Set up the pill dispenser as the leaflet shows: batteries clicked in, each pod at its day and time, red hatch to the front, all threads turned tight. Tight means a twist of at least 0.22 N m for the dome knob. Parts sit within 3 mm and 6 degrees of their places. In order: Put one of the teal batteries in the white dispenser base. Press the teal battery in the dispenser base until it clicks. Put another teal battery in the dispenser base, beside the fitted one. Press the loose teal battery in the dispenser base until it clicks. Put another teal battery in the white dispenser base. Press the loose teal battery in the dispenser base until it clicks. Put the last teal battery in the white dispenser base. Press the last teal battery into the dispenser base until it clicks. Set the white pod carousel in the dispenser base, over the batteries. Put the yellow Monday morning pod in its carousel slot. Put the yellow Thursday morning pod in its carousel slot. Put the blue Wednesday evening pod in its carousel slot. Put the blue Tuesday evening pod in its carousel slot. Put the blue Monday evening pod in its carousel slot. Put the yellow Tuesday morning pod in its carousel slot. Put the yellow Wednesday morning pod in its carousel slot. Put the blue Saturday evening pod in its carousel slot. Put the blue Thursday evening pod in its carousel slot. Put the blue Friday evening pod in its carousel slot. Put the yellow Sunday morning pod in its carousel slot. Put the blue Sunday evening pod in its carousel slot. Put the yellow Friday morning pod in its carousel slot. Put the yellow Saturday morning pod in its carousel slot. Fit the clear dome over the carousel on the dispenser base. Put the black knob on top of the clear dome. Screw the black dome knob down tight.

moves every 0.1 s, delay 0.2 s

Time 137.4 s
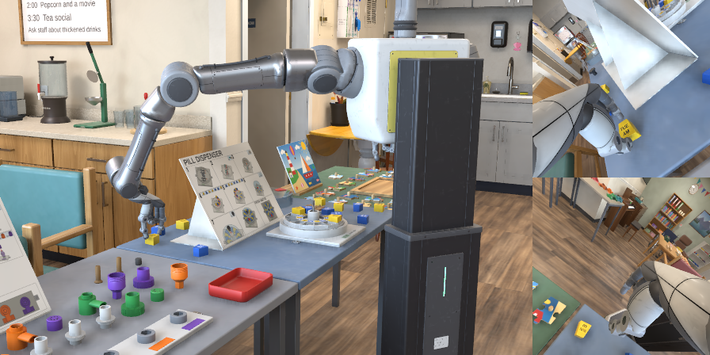C511 R608602837500600500592500460035t513515634i516586635m507547580r489543571e658516841 L412645738501600500444500417021t514476634i516425636m507453580r489457572e442528690

Lt500496499i501511498m500500497r500500497e500500507
Lt500492498i502514497
Lt500489497i501511497m500500496r500500497
Lt501486497i501511497m500500497r500500497
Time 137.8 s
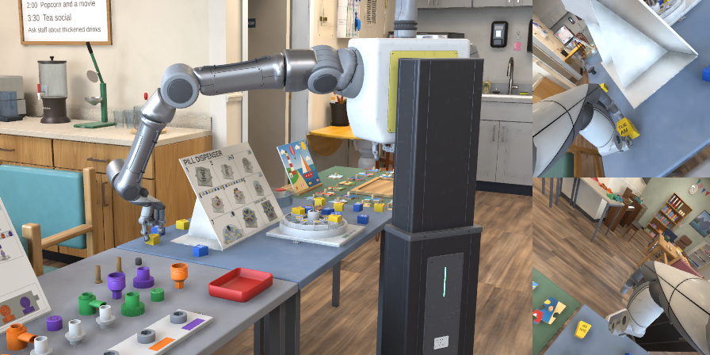C511 R609602837500600500592500460035t513515634i516586635m507547580r489543571e658516841 L412646738501600500444500417019t514476634i517429635m507453578r489457570e442529691

L501498499t501486497m500500497r500500497
L501493499t501487497m500500497r500500497
L501487499t501487497m500500497r500499497
L501477500t501488497m500500497r500499497
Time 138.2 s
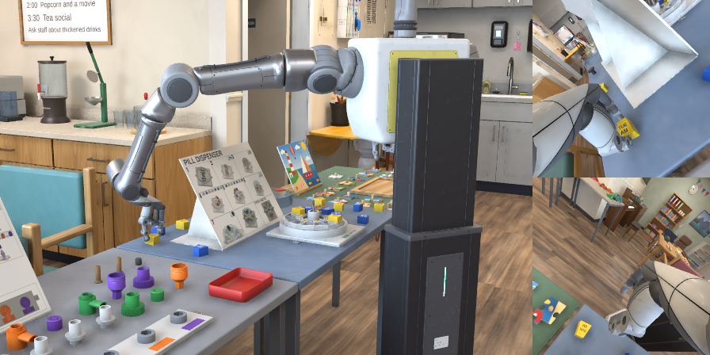C511 R608602837500600500592500460035t513515634i516586635m507547580r489543571e658516841 L412646738500600500444500417018t514475634i516430635m507453575r489457566e441529691

L502468500t501488498i502512497m500500497r500499497
L502459499t501488498m500500497r500499497
L501453499t501487497m500500497
L501447499t501487497m500499498r500499499
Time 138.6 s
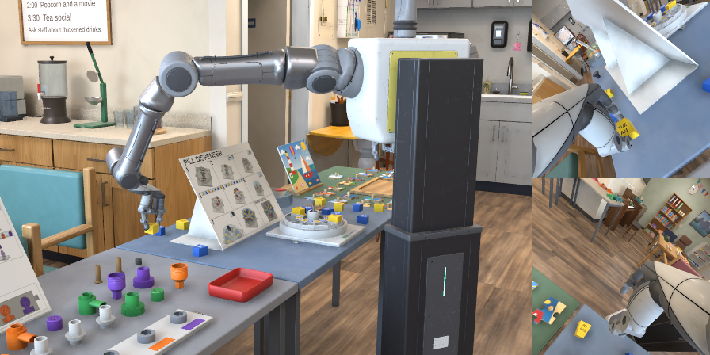C511 R608602837500600500592499460035t513515634i516586635m507547580r489543571e658516841 L412635738500600500444500417018t514475634i516429635m507453571r489456562e441521688

L501443500t501487497m500499498r500498499
L501441500t501488498
L501439499t501488498
L501440499t501488498
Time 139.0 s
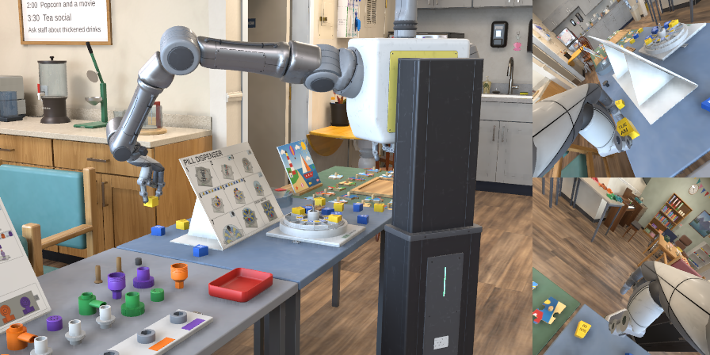C511 R608602837500600500592499460035t513515634i516586635m507547580r489543571e658516841 L412613738499600500444500417018t514475634i517429635m507452568r489454560e443506680

L501442499t501487497
L501447500t501487497
L502452500
L507459501499504499500
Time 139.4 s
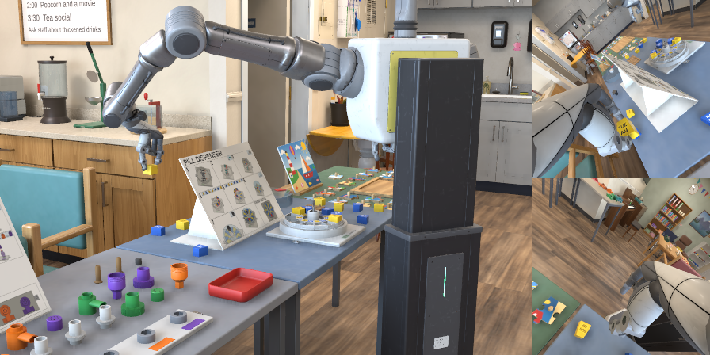C511 R608602837500600500592500460035t513515634i516586635m507547580r489543571e658516841 L412586738499600500444500417018t514475634i517429635m507452567r489453560e449493668

L515466503499510499500
L532477509500523499500
L550487513500537499500
L561494517500545499500
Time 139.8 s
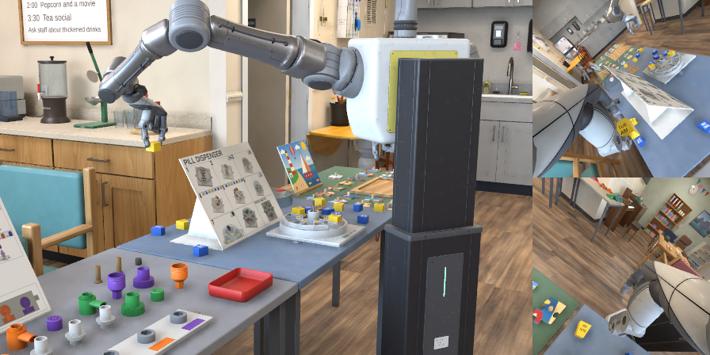C511 R608602837500600500592500460035t513515634i516586635m507547580r489543571e658517841 L416573739499600500435499424018t514475634i517429635m507452567r489453560e452491665

L566497518500549499500
L567498518499550499500
L567498517499550499500e488503538
L567499517499550499500
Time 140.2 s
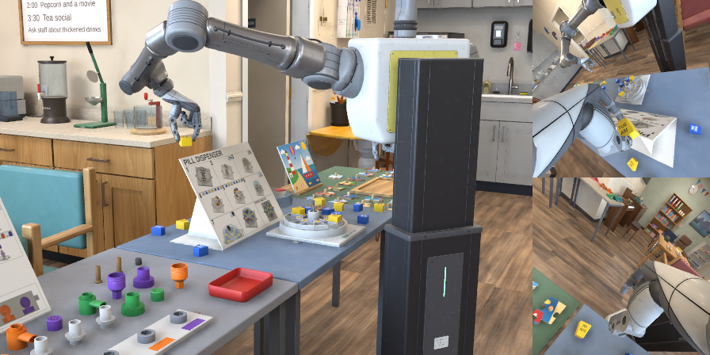C511 R608602837500600500592499460035t513515634i516586635m507547580r489543571e658517841 L442571746499600500402499480018t514475634i517429635m507452567r489453560e449491670

L567498518499550499500
L567499517499550499500
L567500517499550499500
L568506517499550499500e500506581
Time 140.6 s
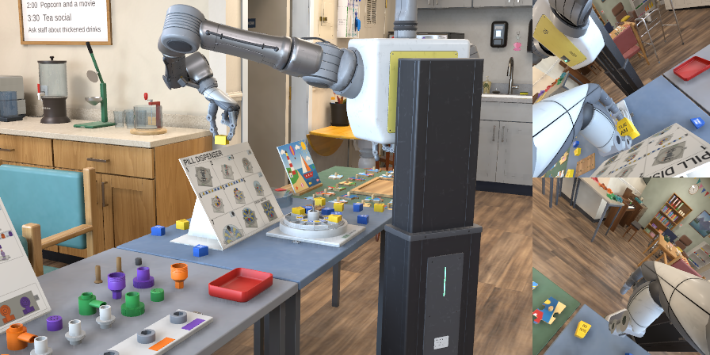C511 R608602837500600500592500460035t513515634i516586635m507547580r489543571e658517841 L469571753499600500413499550018t514475634i517429635m507452567r489453560e445493687

L568513518499549499500e507508589
L568523517499549499500e518515598
L567533516500549499500
L567542517500549499500
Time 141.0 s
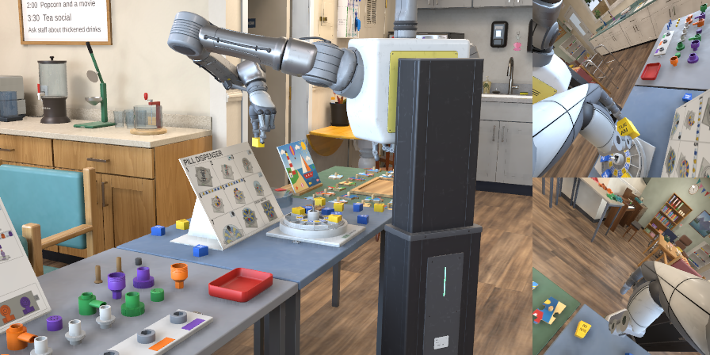C511 R608602837500600500592499460035t513515634i516586635m507547580r489543571e658517841 L501577761499600500478500598018t514475634i517429635m507452567r489453560e447497730

L566548516500548499500
L566553516500549499500e573541590
L565554515501549499500
L563553515501547499500
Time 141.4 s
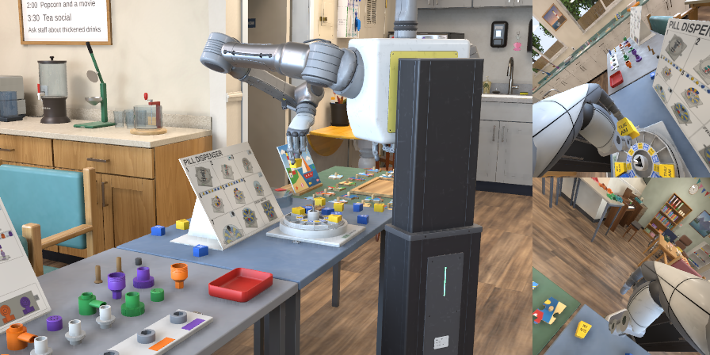C511 R609602837500600500592500460035t513515634i516586635m507547580r489543571e658517841 L528597769500600499549501587018t514475634i517429635m507452567r489453560e472513772

L558550513501542499500
L540545509501530500500
L521538504502517499500
L507528501502507499500
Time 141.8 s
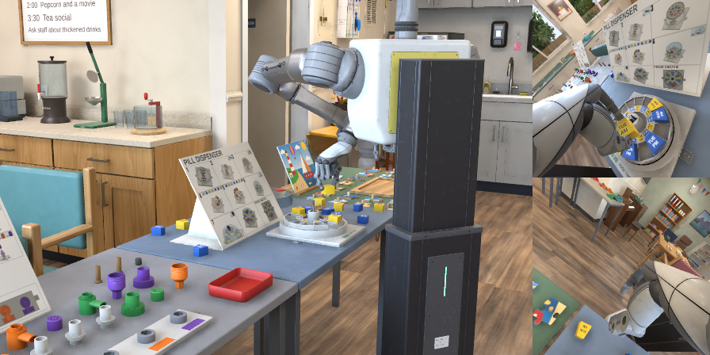C511 R609602837500600500592500460035t513515634i516586635m507547580r489543571e658517841 L552619775499600499590501545018t514475634i517429635m507452567r489453560e506529791

L500518500
L498509499
L500502499
hold
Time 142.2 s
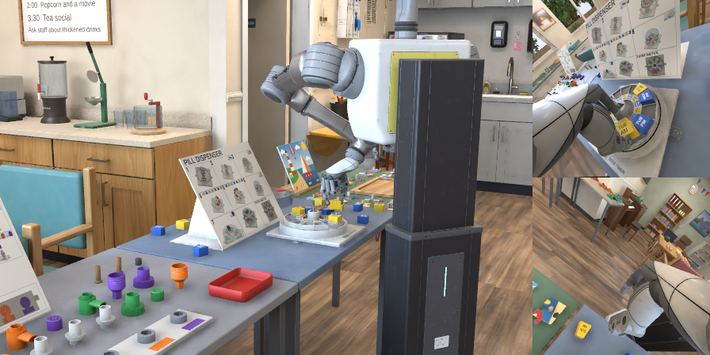C511 R609602837500600500592500460035t513515634i516586635m507547580r489543571e658517841 L554628775500600500592500539018t514475634i517429635m507452567r489453560e510535791

hold
hold
hold
hold
hold
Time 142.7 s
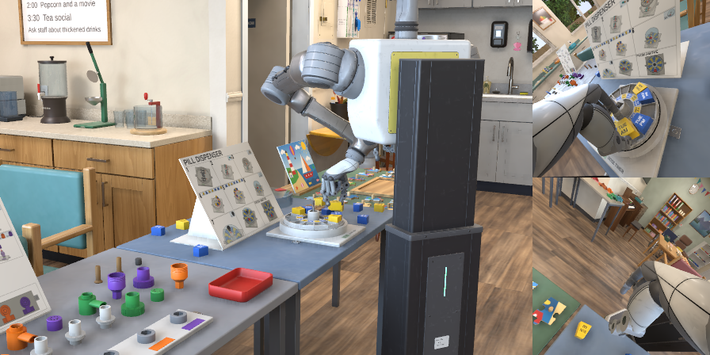C511 R609602837500600500592500460035t513515634i516586635m507547580r489543571e658517841 L554628775500600500592500539018t514475634i517429635m507452567r489453560e510535791

hold
hold
L499500498
L498500498
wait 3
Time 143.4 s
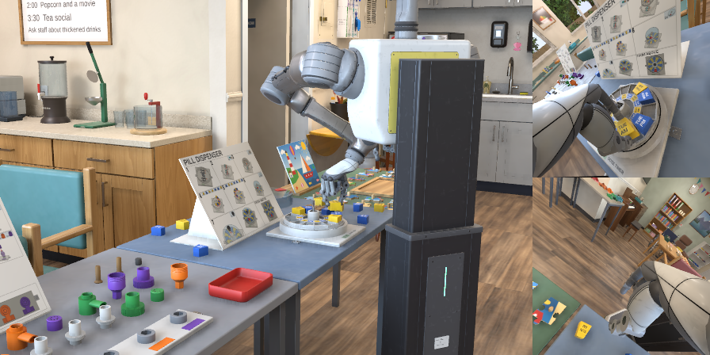C511 R609602837500600500592500460035t513515634i516586635m507547580r489543571e658517841 L554628775500600500592500539018t514475634i517429635m507452567r489453560e510535791

L500501497499499500500
L500503496499497500500
L500507497500497500500
L499510498
L500511498
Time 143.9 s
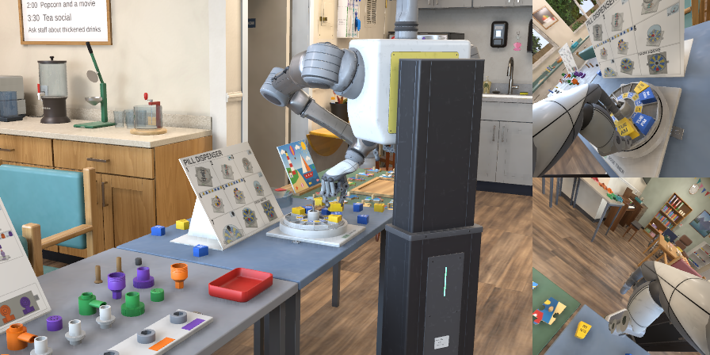C511 R609602837500600500592500460035t513515634i516586635m507547580r489543571e658517841 L554629775500600500591500541018t514475634i517429635m507452567r489453560e510536791

L500510498
L499508498
L499506499
hold
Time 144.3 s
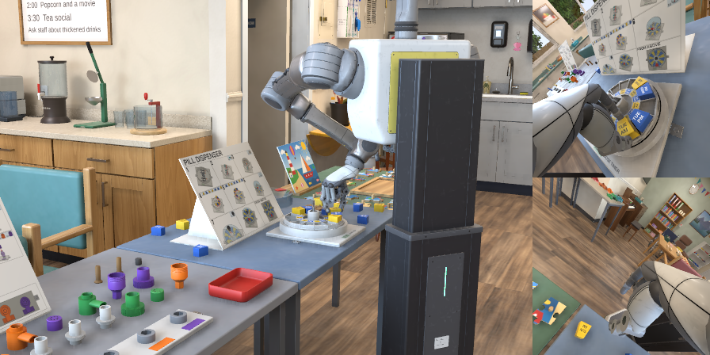C511 R609602837500600500592500460035t513515634i516586635m507547580r489543571e658517841 L554634774500600500591500542018t514475634i517429635m507452567r489453560e510540790

hold
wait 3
Lt501494499i500506499
Lt500499500i500501500
Lt500501500i500499500
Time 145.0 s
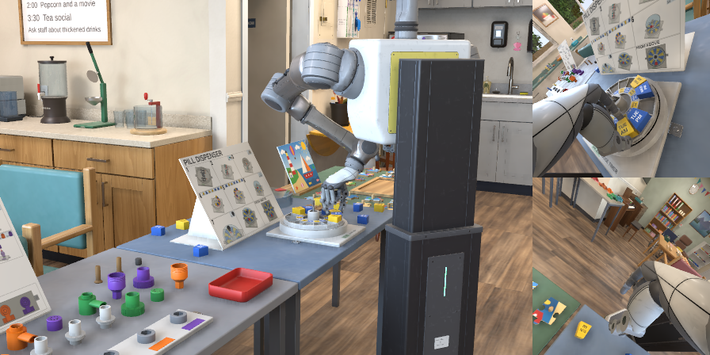C511 R609602837500600500592500460035t513515634i516586635m507547580r489543571e658517841 L554635774500600500591500542018t514475634i517429635m507452567r489453560e511540790

Lt500501500
L499499498t500501500i500499500
L499498498t500501500
L500493499t499505500i500495500m500500501
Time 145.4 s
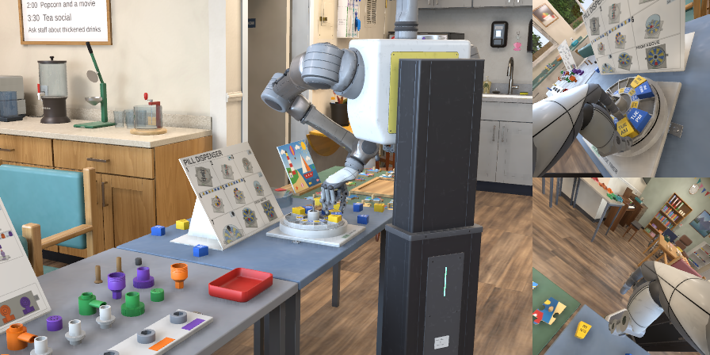C511 R609602837500600500592500460035t513515634i516586635m507547580r489543571e658517841 L554635774500600500591500542021t514476634i516427636m507452567r489453560e511540790

L500487499t499507500i500490500m500501506r500502505
L500477499t498509500i500488500m500502508
L498467499500499499500t499506500m500502508r500501506
L494458499500497499500t500502500m500500506r500501506
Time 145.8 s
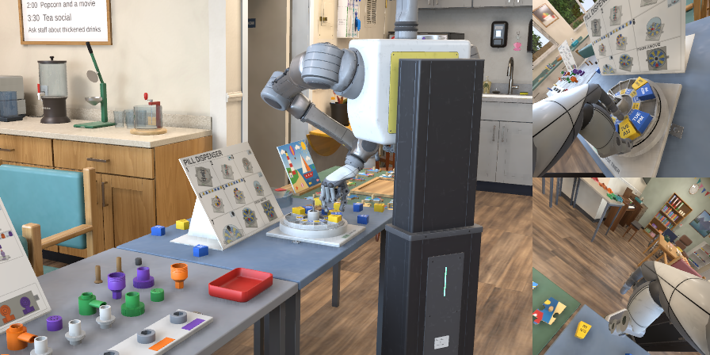C511 R609602837500600500592500460035t513515634i516586635m507547580r489543571e658517841 L554633774500600500591500542027t513481634i516422636m507452569r489454561e510538791

L485452499500494500500m500499505r500501505
L467447500500486501500r500501504
L449445501500478500500r500501502
L438444501499473500500
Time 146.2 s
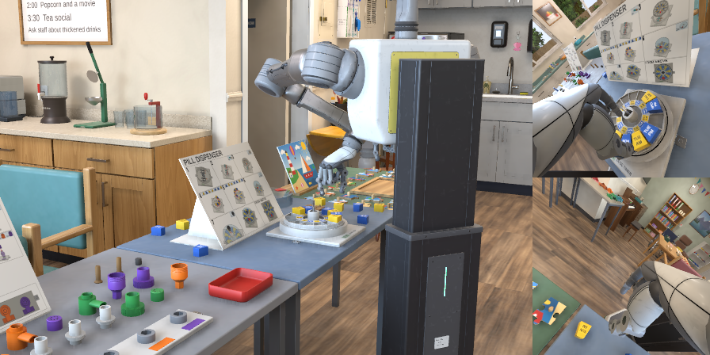C511 R609602837500600499592500460035t513515634i516586635m507547580r489543571e658517841 L551616774501600500589499546036t513486634i516414636m507453578r489456569e503526790

L432444501499470500500e430453445
L432448501499470500500e437457438
L432454500500470500500e447464434
L432462501500470501500e456475435
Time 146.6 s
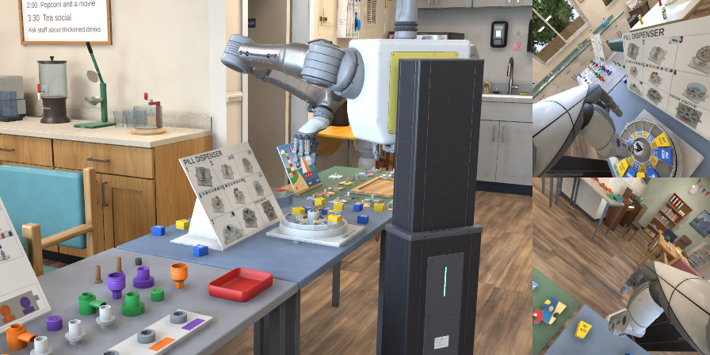C511 R609602837500600499592500460035t513515634i516586635m507547580r489543571e658517841 L527592776501600501566499575036t513485634i516414636m507453580r489457571e475506774

L432470501499470501500e466484440
L432482502499470501500
L432491502500470501500
L432497501500470501500
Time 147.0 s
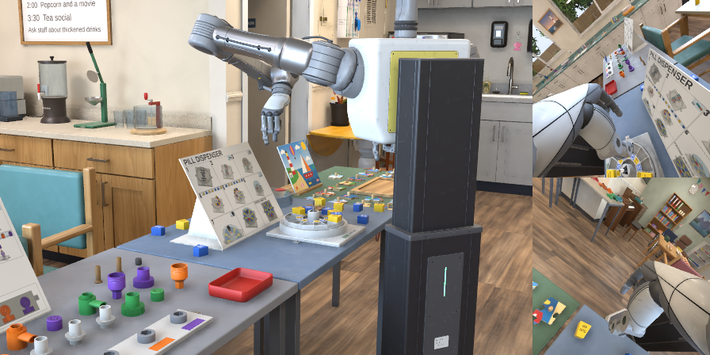C511 R609602837500600500592500460035t513515634i516586635m507547580r489543571e658517841 L499575777501600500529499596036t513485634i516414636m507453580r489457571e455494746

L432499501500470501500
L432500501500470501500
L433501501500470501500e495507488
L433505501500470502500
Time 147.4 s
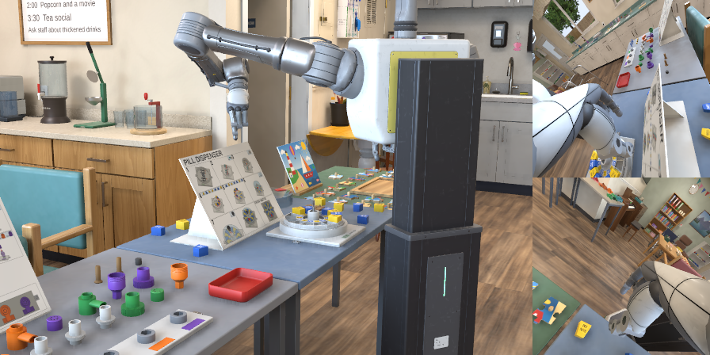C511 R608602837500600500592500460035t513515634i516586635m507547580r489543571e658517841 L470573778501600500485500599036t513485634i516414636m507453580r489457571e447495729

L435509501500472502500
L446519500501477502500
L460529500501482502500
L478539500501489502500
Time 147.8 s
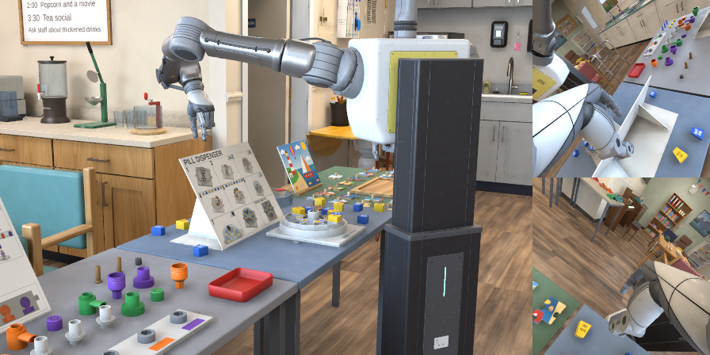C511 R608602837500600500592500460035t513515634i516586635m507547580r489543571e658517841 L439576779502600500441501581036t513485634i516414636m507453580r489457571e445502726

L492546499
L499551499
L501554499
L502556499
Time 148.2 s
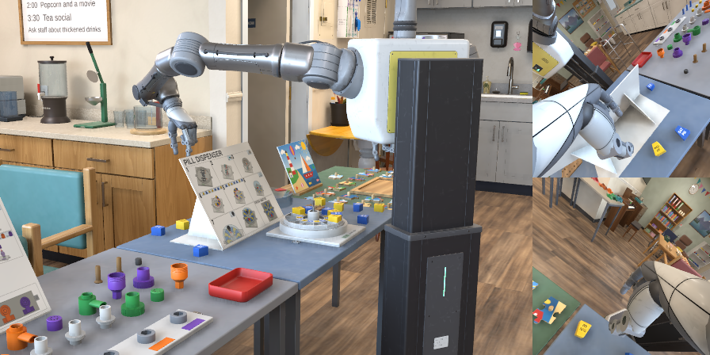C511 R608602837500600500592500460035t513515634i516586635m507547580r489543571e658516841 L430594780501600500431500572036t513485634i516414636m507453580r489457571e445514730

L501557499
L501554499
L502550499
L502543499
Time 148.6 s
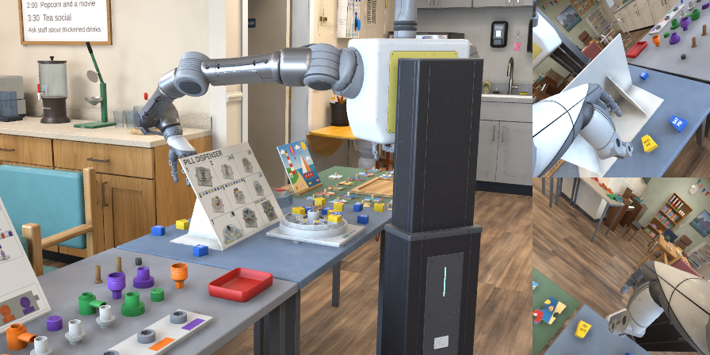C511 R608602837500600500592500460035t513515634i516586635m507547580r489543571e658516841 L430618780501600500431500572036t513485634i516414636m507453580r489457571e448530736

L502536498
L502525498
L502516499
L501507499
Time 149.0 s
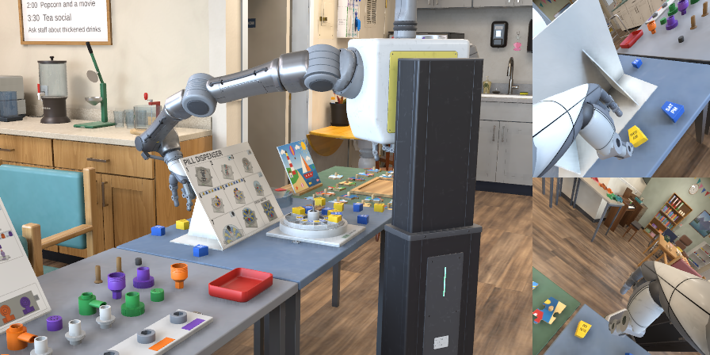C511 R608602837500600500592500460035t513515634i516586635m507547580r489543571e658516841 L430636779501600500431500572036t513485634i516414636m507453580r489457571e453542740

hold
hold
hold
hold
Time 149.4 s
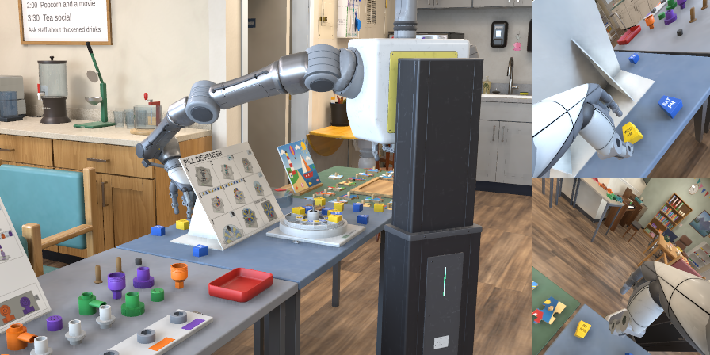C511 R608602837500600500592500460035t513515634i516586635m507547580r489543571e658516841 L430639780500600501431500573036t513485634i516414636m507453580r489457571e454544740

hold
hold
L503498500
L504497500
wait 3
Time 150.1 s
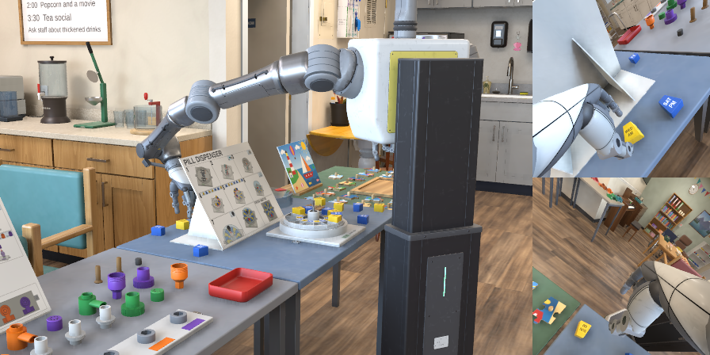C511 R608602837500600500592500460035t513515634i516586635m507547580r489543571e658517841 L430638780500600501431499573036t513485634i516414636m507453580r489457571e453544740

L502505498499500500500t500498500i500503500
L502511498t501495500i500507500
L503514499t501492500i500510500
L502513499500499500500t502490500i500511500
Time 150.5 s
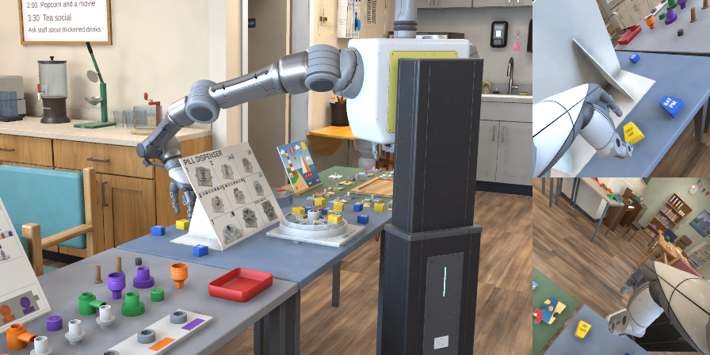C511 R608602837500600500592500460035t513515634i516586635m507547580r489543571e658516841 L430639780500600500431500573035t513485634i516414636m507453580r489457571e454545741

L502510498t502491500i500506500
L502505499t500498500i500503499
L502501499t500498499i501507498m499500499r500500499
Lt500494498i501512497m500500496r500500497
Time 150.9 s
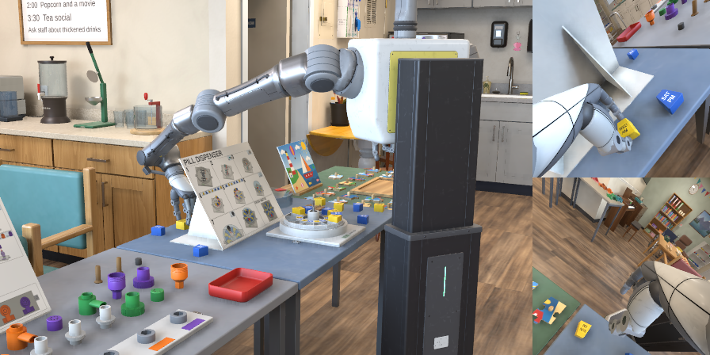C511 R608602837500600500592500460035t513515634i516586635m507547580r489543571e658517841 L431645780501600500431501572020t514475634i516426636m507453580r489457571e458551743

Lt500489497i501513497
Lt501488498i501510498m500500497r500500497
Lt501488498m500500497r500500497
Lt501488498m500500497r500500497
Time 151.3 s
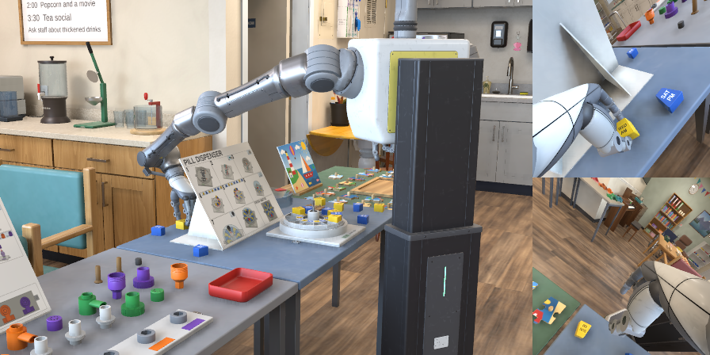C511 R608602837500600500592500460035t513515634i516586635m507547580r489543571e658516841 L431646780500600500431501572019t514476634i516429635m507453577r489457569e458552744

L502494498t500489498i501510498m500500497r500499497
L502487498t500489498m500500497r500499497
L502477499t500489498i501511497m500500497r500499497
L502468499t501489498m500500497r500499497e488472496
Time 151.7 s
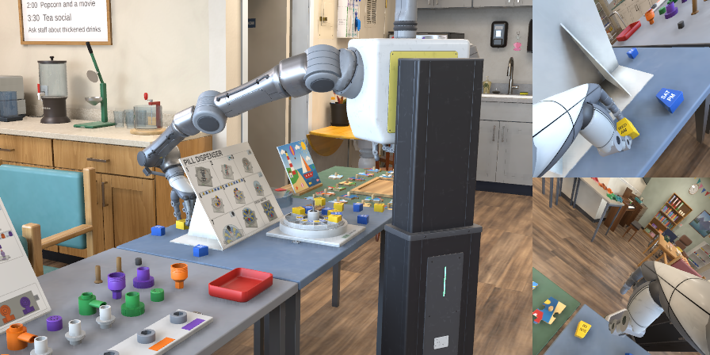C511 R608602837500600500592500460035t513515634i516586635m507547580r489543571e658517841 L431645780500600500431501572018t514475634i516428635m507452573r489456565e458551743

L501460498t501489498m500500497
L501453499t501489498m500499497r500499498
L501448499t501489498r500499499
L502445499t501489498r500499499
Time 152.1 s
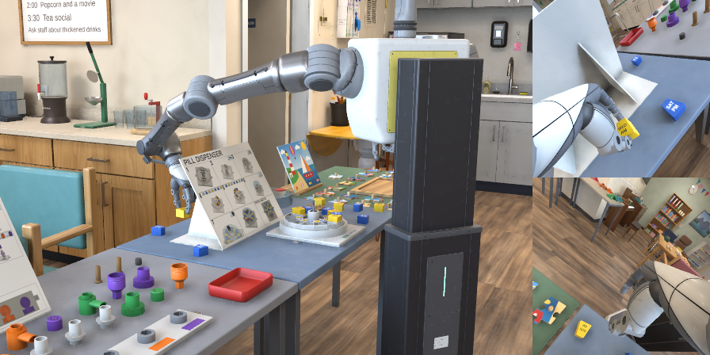C511 R608602837500600500592500460035t513515634i516586635m507547580r489543571e658516841 L431633780500600500431500572018t514475634i516429635m507452570r489455561e451538739

L502443499t501489498
L501442499t501489498
L501442499t501489498
L501444499t501489498
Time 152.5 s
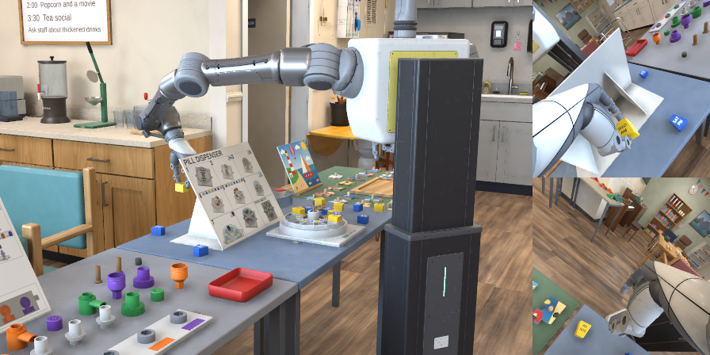C511 R608602837500600500592499460035t513515634i516586635m507547580r489543571e658516841 L431608780499600500431499572019t514475634i516429635m507451568r489454560e446518731

L502448499t501489498
L504453500499501500500t501489498e502476501
L512461501499503500500t501489498e503478500
L525468501499506499500t500489498
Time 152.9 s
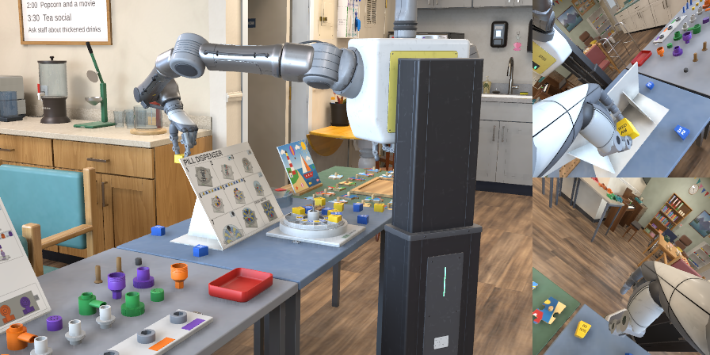C511 R608602837500600500592499460035t513515634i516586635m507547580r489543571e658516841 L431588779500600500431500572019t514475634i516429635m507451568r489454560e445509727

L543478502499511499500t500489498
L558487502500515500500t500488498
L566494503500517500500t500488498
L567498504499518499500t500488498
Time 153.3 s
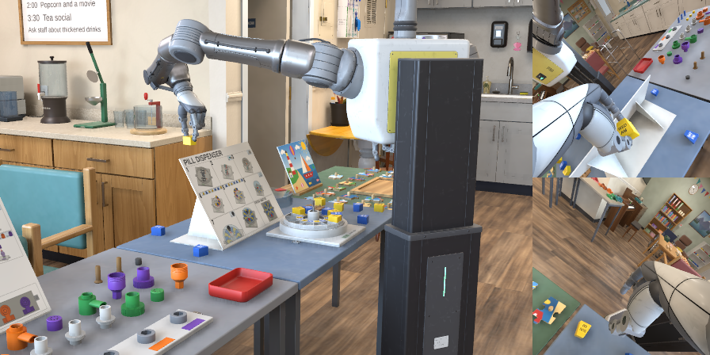C511 R608602837500600500592499460035t513515634i516586635m507547580r489543571e658517841 L441575780500600500438500578019t514475634i516429635m507451568r489454560e445500725

L567504504499518499500t500488497
L567512503500518499500t500489497e509503530
L568522503500518498500t500489497e512509538
L569531503499518498500t500489498e516516546
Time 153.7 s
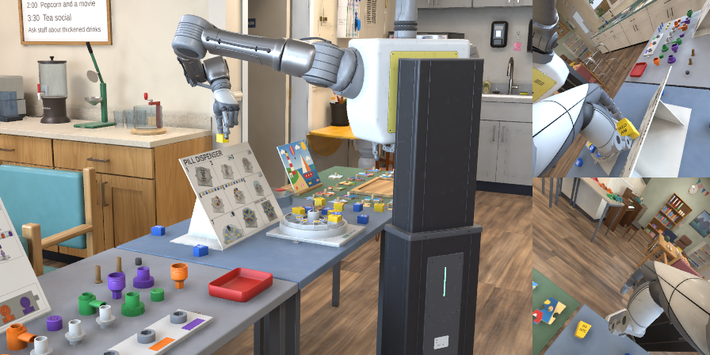C511 R609602837500600500592500460035t513515634i516586635m507547580r489543571e658517841 L468574781499600500460500592019t514475634i516429635m507451568r489454560e447497729

L568541503499517499500t500489498
L568548503500517499500t500489498
L567552503500518499500t500488498
L568554503500518499500t500488498
